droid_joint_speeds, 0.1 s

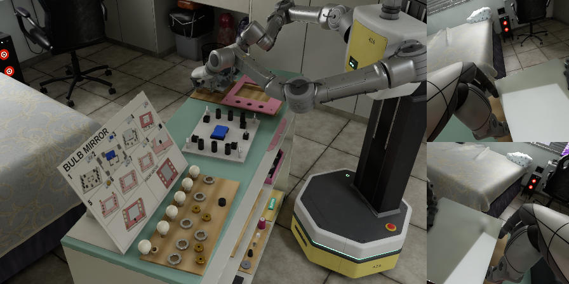R joints 22 78 -36 133 32 -79 111, 568 -392 869, 22 22 -95, 73 -68 1, 39, tips 12 12 134, 15 88 136, 7 47 78, -11 44 70. L joints 74 1 -56 63 57 -58 37, 687 -271 870, -19 -24 -95, -77 63 -1, 32, tips 13 -18 134, 16 -84 135, 7 -47 80, -11 -43 71. Torso joints 629. Base. Camera 1080 1280 1740, -22 -78 -59, -96 27 -1

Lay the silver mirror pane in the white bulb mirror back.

[0.00, 0.01, 0.01, 0.01, 0.01, 0.00, 0.00, 0.65, 0.000, 0.000, 0.000, 0.000, 0.000, 0.000, 0.000, 0.001, -0.012, 0.000, 0.000, 0.000, 0.00, 0.00, 0.00, 0.01, 0.00, 0.00, 0.01, 0.70, 0.004, -0.009, -0.001, 0.000, 0.000, 0.000, 0.000, 0.000, 0.000, 0.000, 0.000, 0.000, 0.000, 0.000, 0.000, 0.00]
